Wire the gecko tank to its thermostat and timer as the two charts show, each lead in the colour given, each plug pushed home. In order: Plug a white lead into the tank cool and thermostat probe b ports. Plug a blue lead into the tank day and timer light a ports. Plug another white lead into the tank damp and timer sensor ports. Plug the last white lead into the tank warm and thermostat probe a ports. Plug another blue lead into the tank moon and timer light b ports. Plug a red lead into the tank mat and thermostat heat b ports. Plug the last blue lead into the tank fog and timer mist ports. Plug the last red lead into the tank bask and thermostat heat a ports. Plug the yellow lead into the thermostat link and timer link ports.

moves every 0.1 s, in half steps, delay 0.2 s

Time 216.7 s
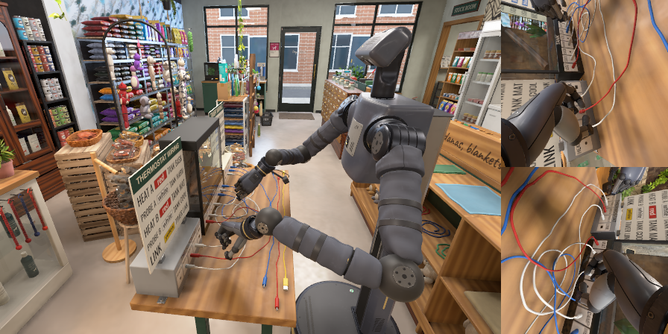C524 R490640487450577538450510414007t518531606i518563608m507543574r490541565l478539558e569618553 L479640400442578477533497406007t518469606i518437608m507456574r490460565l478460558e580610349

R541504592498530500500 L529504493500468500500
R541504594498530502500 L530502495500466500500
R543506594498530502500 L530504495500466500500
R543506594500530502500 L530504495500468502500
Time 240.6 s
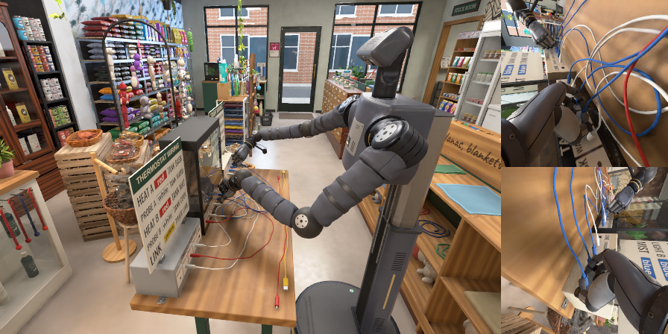C524 R475649589430571508489500401000t523536605i519557607m506545563r489543555l478542550e579594585 L465648490433574502488492401000t518464606i522443608m506455563r490459557l478459551e542616406

L490502499t503480487i503520486
hold
Li504519486
R480498504
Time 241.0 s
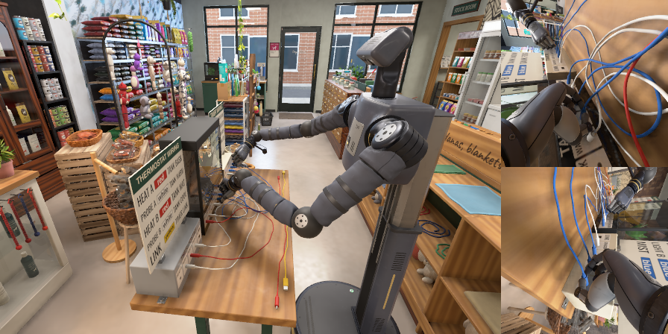C524 R475649589430571507489500401000t523536605i519558607m506545563r489543555l478542550e579594585 L466649491433574502488492401000t518465606i519443608m506455563r490457556l478458551e542616406

L490504497
L488504497
L482504498
L478502498
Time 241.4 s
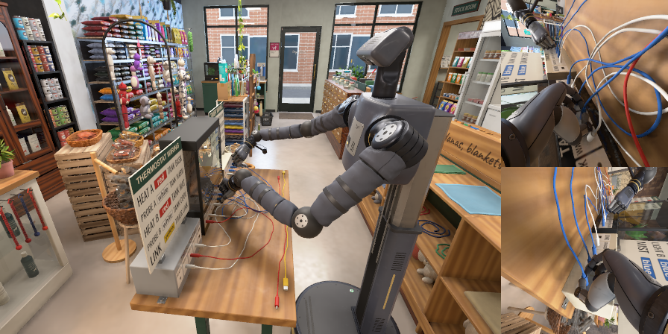C524 R475649589430571508489500401000t523536605i519558607m506545563r489543555l478542550e579594585 L466649491433574502488492401000t518464606i519443608m506455563r490457556l478458551e542616406

L473498497
L472496497500500504500t502481489m500500499
L472496497501498508500
L476498499501498512500t501483492i504519487
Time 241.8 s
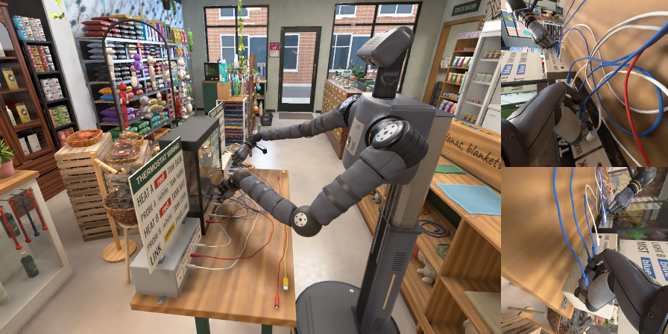C524 R475649589430571508489500401000t523536605i519558607m506545563r489543555l478542550e579594585 L464649491433574502487491401000t520462603i519444607m506455563r490457556l478458551e541616407

Lt500485492i503515491
hold
L482498498t500484491i503516490
Lt501483490i504517489
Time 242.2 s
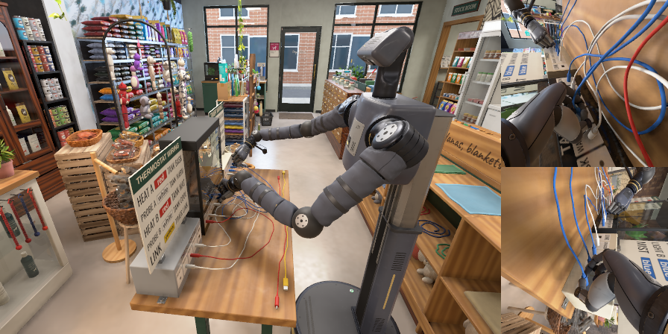C524 R475649589430571508489500401000t523536605i519558607m506545563r489543555l478542550e579594585 L463649491429571502488491401000t520459603i520449605m506455562r490457556l478458551e542616406

Li504517488
Lt501482489
Li504517487
L486502500t501484490i504515489m500500502
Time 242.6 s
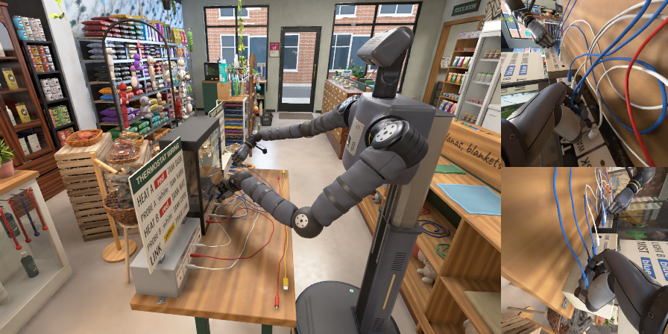C524 R475649589430571508489500401000t523536605i519558607m506545563r489543555l478542550e579594585 L463648491429571502488491401000t520459604i519449606m506455562r490457556l478458551e542616406

L492506499500500500500t499493496i501505495m500500504r500501502l501501503
L494506501t498505501i499493500m500502509r500502507l501502507
L492506501500500500500t498510503i499489501m500501512r500502506l500501505
Lt498511504i499489502m500501512l500501503
Lt498509503i499492501m500499509r500500502l500500502
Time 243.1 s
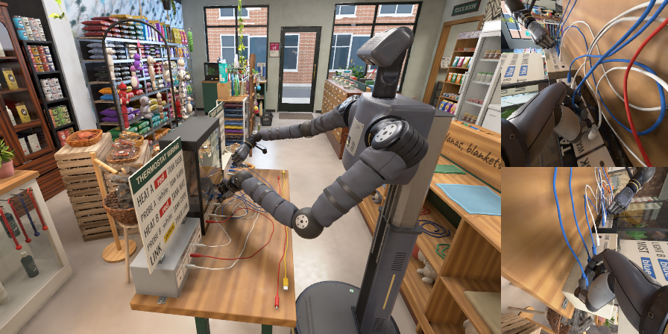C524 R475649589430571508489500401000t523536605i519558607m506545563r489543555l478542550e579594585 L464648491429570503488491401000t519460604i519446606m506456565r490459560l479460556e542617406

L492506499t499504500i499494501m500500503r500500502
L494508501i499494501m500500499l500500502
L500508502500500496500r500500502
L506510501499498492500m500500499r500500502
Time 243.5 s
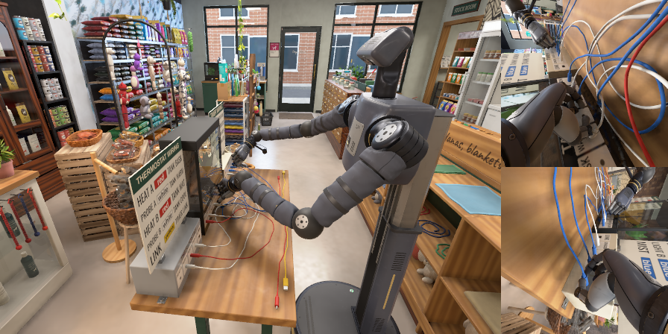C524 R475649589430571508489500401000t523536605i519557607m506545563r489543555l478542550e579594585 L463648490429570503488491401007t517470607i518438607m506456576r490459564l479460558e542617406

L508510501499498490500i499497501
L506510501499498492500
L502510502i499499501
Lt502499500
